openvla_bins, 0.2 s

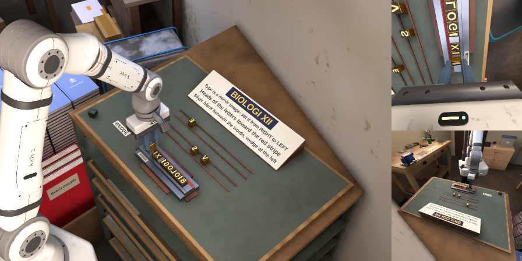R -126 35 1322, 0 67 75, -77 48 -43, 19. Camera 1092, 0 -67 -75

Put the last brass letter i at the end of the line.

129 132 132 128 128 128 0
